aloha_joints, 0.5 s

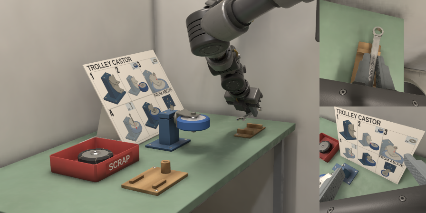R joints 123 -10 135 116 76 -25 -47, 604 -263 369, 66 39 -63, 54 -84 5, 110. L joints 65 -11 -112 70 -23 -1 -113, 400 -250 71, -10 -70 -71, -99 14 0, 12. Torso joints 871. Base. Camera -53 1321 472, 44 -87 -22, -89 -45 -4
[1.141, -0.194, -1.952, 1.214, -0.409, -0.014, -1.980, 0.11, 2.141, -0.176, 2.352, 2.033, 1.332, -0.437, -0.821, 1.00, 0.871, 0.000, 0.000, 0.000]

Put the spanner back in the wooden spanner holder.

[1.043, -0.255, -2.004, 1.052, -0.351, 0.018, -2.041, 0.00, 2.141, -0.175, 2.352, 2.034, 1.334, -0.437, -0.824, 1.00, 0.871, 0.000, 0.000, 0.000]
